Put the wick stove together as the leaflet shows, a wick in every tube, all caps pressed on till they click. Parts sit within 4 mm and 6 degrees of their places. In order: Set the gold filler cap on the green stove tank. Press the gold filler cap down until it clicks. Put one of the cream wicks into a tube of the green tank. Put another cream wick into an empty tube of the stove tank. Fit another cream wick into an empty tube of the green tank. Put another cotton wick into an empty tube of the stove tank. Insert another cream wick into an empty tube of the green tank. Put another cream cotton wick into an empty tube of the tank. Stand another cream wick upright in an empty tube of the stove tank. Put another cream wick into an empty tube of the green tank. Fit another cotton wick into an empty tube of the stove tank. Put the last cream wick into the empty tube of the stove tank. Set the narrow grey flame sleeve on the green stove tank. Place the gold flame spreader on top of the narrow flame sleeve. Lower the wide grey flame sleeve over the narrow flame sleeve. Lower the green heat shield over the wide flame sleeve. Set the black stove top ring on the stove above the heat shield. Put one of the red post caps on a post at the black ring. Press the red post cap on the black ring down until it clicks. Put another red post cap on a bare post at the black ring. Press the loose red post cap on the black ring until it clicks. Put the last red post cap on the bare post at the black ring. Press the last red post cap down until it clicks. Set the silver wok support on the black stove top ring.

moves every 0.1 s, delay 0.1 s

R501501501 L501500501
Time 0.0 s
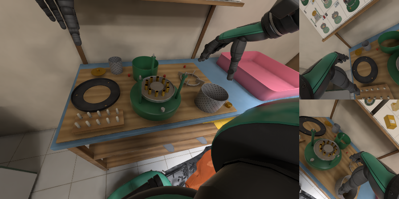C549 R557546328500600499454501589096t515488623i521606624m504606625r487607622l472604602e614560276 L451527330500600500547500412096t515512623i521394624m504394625r487393622l472396602e405506251 E472541

E503490
E511465
E521435
E527413
E527413
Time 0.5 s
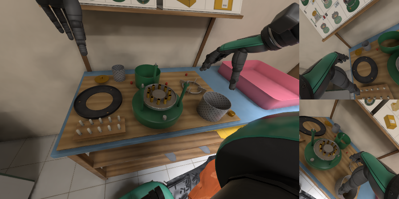C541 R561549324501600499458501591096t515488623i521606624m504606625r487607622l472604602e616563269 L456530330500600500543500410096t515512623i521394624m504394625r487393622l472396602e406509254 E475533

E520435
hold
hold
hold
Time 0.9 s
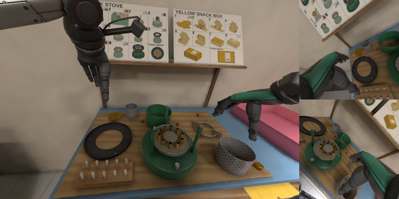C526 R569555317500600499466501594096t515488623i521606624m504606625r487607622l472604602e619569257 L465535332500600500535500406096t515512623i521394624m504394625r487393622l472396602e409515260 E480518

hold
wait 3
Ri499500500m500496500
Ri497500500m500476497r500484501l500495502
Ri496500500m501449480r500456492l502471507
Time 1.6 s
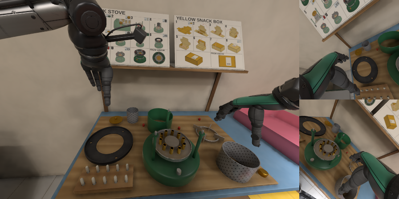C525 R570555317500600499466501594096t515488623i521606624m504604625r487606622l472604602e619569257 L466536332500600500535500406096t515512623i521394624m504394625r487393622l472396602e409515260 E480517

Ri495500500m502445456r502438465l506442491
Rm502466457r503452448l507442463
Rm501488473r502478457l505467455
Rr501497480l501493467
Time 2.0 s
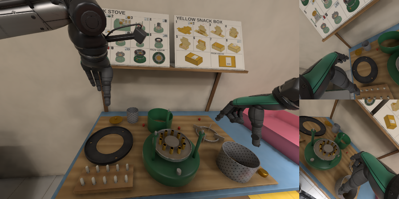C525 R570555317500600499466501594072t515488623i515605624m506545582r490540580l479540582e619569257 L466536332500600500535500406096t515512623i521394624m504394625r487393622l472396602e409515260 E480517

Rm500499495r500500495l500500489
Rr500500498l501500498
Rr500501497l501500498
Rr500501497
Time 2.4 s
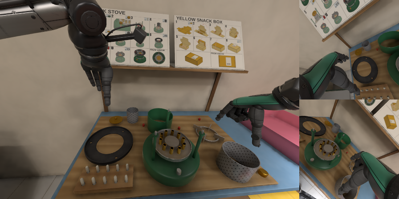C525 R570555317500600499466501594072t515488623i515605624m506544575r490539569l479538562e619569257 L466536332500600500535500406096t515512623i521394624m504394625r487393622l472396602e409515260 E480517

Rr500500498l500500498 B499498497
Rr500500499l500500499 B496493485
B492484467
R504501501 L504500501 B487475449
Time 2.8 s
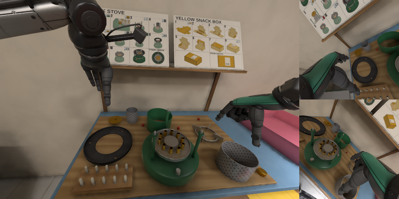C525 R570554317501600499466501594072t515488623i515605624m506544575r490540566l479539560e622569255 L466536332501600500535500406096t515512623i521394624m504394625r487393622l472396602e412515261 E480517

B483469439
B482468436
B484471442
B488479455
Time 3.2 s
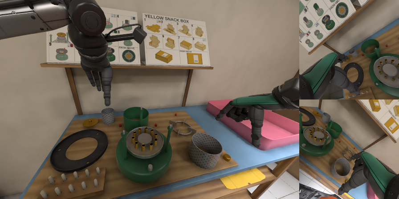C525 R570555317500600499466501594072t515488623i515605624m506544575r490540566l479539560e621569254 L465536332500600500535500406096t515512623i521394624m504394625r487393622l472396602e410515261 E480517

B493488475
hold
hold
hold
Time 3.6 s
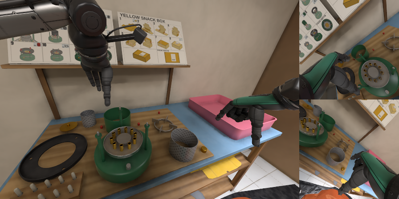C525 R570555317500600500466500594072t515488623i515605624m506544575r490540566l479539560e619569257 L465536332500600500535500406096t515512623i521394624m504394625r487393622l472396602e408515260 E480517

hold
hold
hold
hold
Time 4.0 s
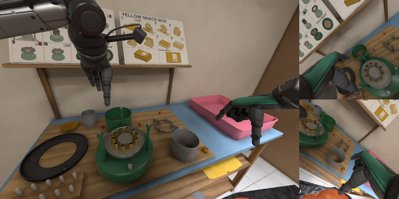C525 R570555317500600499466501594072t515488623i515605624m506544575r490540566l479539560e619569257 L465536332500600500535500406096t515512623i521394624m504394625r487393622l472396602e408515260 E480517

hold
hold
hold
hold
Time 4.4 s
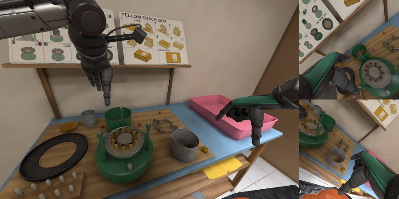C525 R570555317500600499466501594072t515488623i515605624m506544575r490540566l479539560e619569257 L465536332500600500535500406096t515512623i521394624m504394625r487393622l472396602e409515260 E480517

hold
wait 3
E507510
E522535
E540564
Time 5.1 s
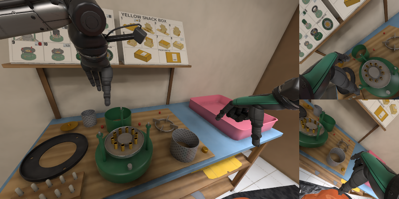C526 R570554316500600499467501594072t515488623i515605624m506544575r490540566l479539560e620569256 L466535332500600500534500406096t515512623i521394624m504394625r487393622l472396602e409515261 E480518

E553585
E552583
E538560
hold
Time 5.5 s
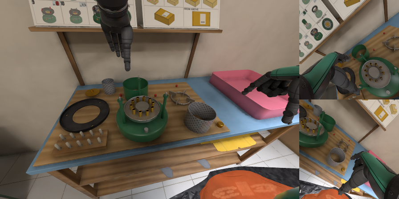C544 R586548303500600499486501599072t515488623i515605624m506544575r490540566l479539560e623562235 L487529338500600500515500401096t515512623i521394624m504394625r487393622l472396602e417508279 E491536

hold
hold
hold
hold
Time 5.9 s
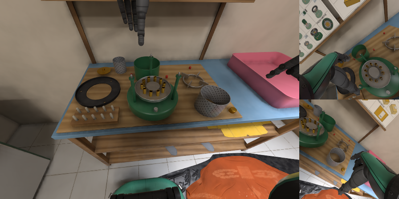C549 R589546300500600499490501600072t515488623i515605624m506544575r490540566l479539560e623560230 L492527340500600500511500401096t515512623i521394624m504394625r487393622l472396602e419506284 E494540

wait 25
R506500504500502501500
R517498513501506502500
R534497524502512503500
R552498532502518503500
R569501536502523503500
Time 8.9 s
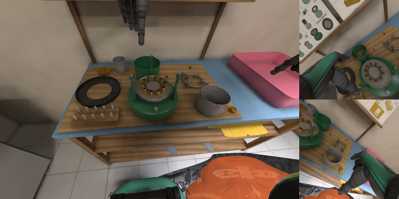C549 R598545306497600501501499600072t515488623i515605624m506544575r490540566l479539560e624559230 L492527340501600500511500401096t515512623i521394624m504394625r487393622l472396602e420506284 E494540

R580505535502526501500
R585511529500526499500
R582515520499525498500
R570516512498521497500e501497504
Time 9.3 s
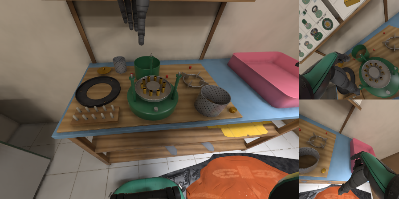C549 R629548318496600502535499594072t515488623i515605624m506544575r490540566l479539560e625555232 L492527340501600500511500401096t515512623i521394624m504394625r487393622l472396602e419506284 E494540

R552513505498516497500e500500504
R531508502499509497500
R513503501500504498500
R503502501
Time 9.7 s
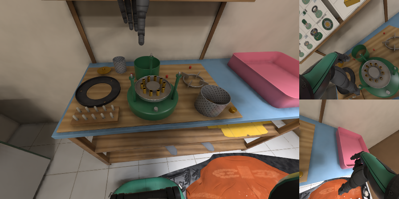C549 R646552319499600500551500586072t515488623i515605624m506544575r490540566l479539560e625555233 L492527340500600500511500401096t515512623i521394624m504394625r487393622l472396602e419506284 E494540

hold
hold
hold
hold
R502501501
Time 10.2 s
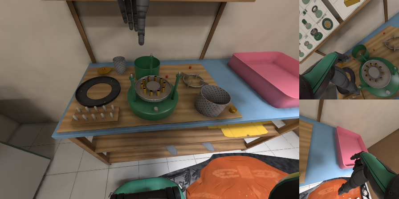C549 R647552320500600500552500586072t515488623i515605624m506544575r490540566l479539560e625555233 L492527340500600500511500401096t515512623i521394624m504394625r487393622l472396602e419506284 E494540

R502501502
hold
hold
hold
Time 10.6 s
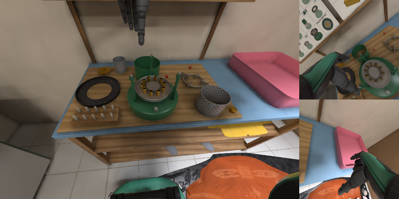C549 R647552320500600500552500586072t515488623i515605624m506544575r490540566l479539560e625555233 L492527340500600500511500401096t515512623i521394624m504394625r487393622l472396602e419506284 E494540

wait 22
R502492504500501500500t500501500i500496501
R503484510t500506502i500488502
R504478525500503500500t500512501i500483501
R506479539500506500500t500515501i500486501
R507488548500508500500i500489500
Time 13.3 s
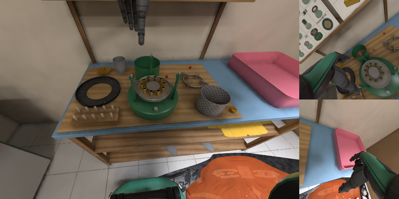C549 R648546326500600500554500584056t515497625i515591625m506544575r490540566l479539560e627544239 L492527340500600500511500401096t515512623i521394624m504394625r487393622l472396602e419506284 E494540

R507502549500509500500t500510500i500489500
R504524541500509500500t500512500i500496500
R501542530501510500500i500495500
R500555518501511500500i500492499m500500499r500500499l500500499
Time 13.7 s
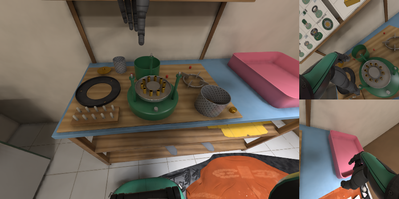C549 R650549343500600499564501577036t515511625i515581626m506544575r490540566l479539560e627531246 L492527340500600500511500401096t515512623i521394624m504394625r487393622l472396602e420506284 E494540

R499558511501511500500t500499500i500498500r500501500l500500499
R496559506500511500500t500500499i500498500r500501500
R493558504500511500500t500501500i500503501r500500501l500500501
R488556500500511500500i500501500
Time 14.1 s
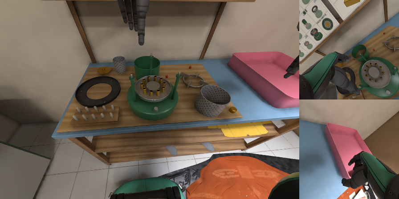C549 R648571347501600499575500566032t515514624i515577625m506544574r490541566l479539559e626533246 L492527340500600500511500401096t515512623i521394624m504394625r487393622l472396602e419506284 E494540

R482553497500511500500
R473547492500511501500
R465539488500511501500
R458528482500511500500
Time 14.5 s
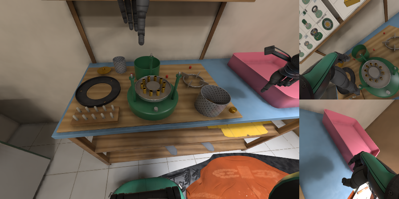C549 R640591344501600499584500554031t515515625i515578625m506544574r490540567l479539560e626535246 L492527340500600500511500401096t515512623i521394624m504394625r487393622l472396602e419506284 E494540

R454517479500510500500
R451509477499509500500
R451505477499509501500
R453505477499508501500
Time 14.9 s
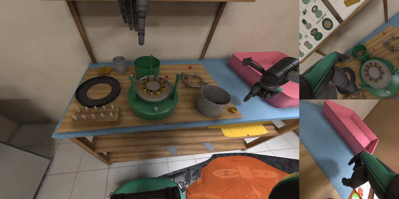C549 R621597336501600500591499542031t515515625i515578625m506544574r490540567l479539560e626535246 L492527340500600500511500401096t515512623i521394624m504394625r487393622l472396602e419506284 E494540

R458506479499507501500
R471510486
R486512494e497493508
R496510499e498498504
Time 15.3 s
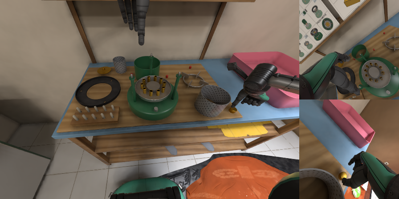C549 R606600329501600500594499535031t515515625i515578625m506544574r490540567l479539560e626532249 L492527340500600500511500401096t515512623i521394624m504394625r487393622l472396602e420506284 E494540

R500506500e499500502
Re499499501
hold
hold
